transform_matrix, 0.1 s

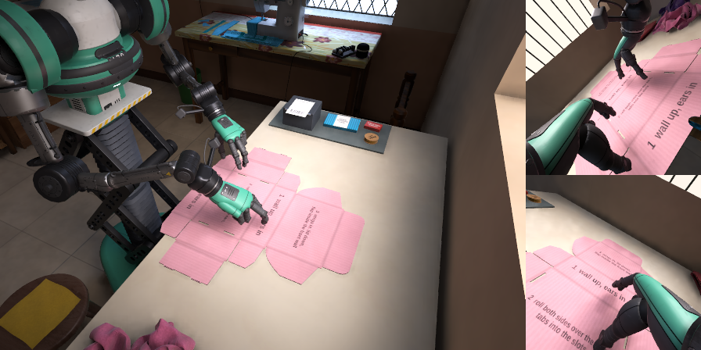R 520 -100 36, 1 23 -97, 100 8 3, 96, tips 15 -11 123, 24 102 125, 6 105 125, -10 40 66, -21 39 60. L 395 69 57, 18 -8 -98, -90 39 -20, 81, tips 15 2 125, 23 -93 127, 6 -96 125, -10 -40 66, -21 -39 60. Base. Camera 805 -620 697, -30 69 -66, 92 40 0
right matrix: -0.088 0.996 0.007 0.520 0.968 0.084 0.235 -0.100 0.233 0.027 -0.972 0.036; gripper: 0.096; thumb: 0.015 -0.011 0.123; index: 0.024 0.102 0.125; middle: 0.006 0.105 0.125; ring: -0.010 0.040 0.066; little: -0.021 0.039 0.060
left matrix: -0.400 -0.898 0.184 0.395 -0.916 0.391 -0.085 0.069 0.004 -0.202 -0.979 0.057; gripper: 0.081; thumb: 0.015 0.002 0.125; index: 0.023 -0.093 0.127; middle: 0.006 -0.096 0.125; ring: -0.010 -0.040 0.066; little: -0.021 -0.039 0.060
base: 0.000 0.000 0.000

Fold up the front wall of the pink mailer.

right matrix: -0.070 0.997 0.009 0.529 0.963 0.066 0.260 -0.089 0.259 0.027 -0.965 0.021; index: 0.024 0.104 0.125; ring: -0.010 0.041 0.066; little: -0.021 0.038 0.060
left matrix: -0.479 -0.842 0.248 0.362 -0.878 0.459 -0.136 0.034 0.001 -0.283 -0.959 0.060; gripper: 0.074; thumb: 0.015 -0.003 0.125; index: 0.023 -0.092 0.126; middle: 0.007 -0.091 0.125; ring: -0.010 -0.040 0.067
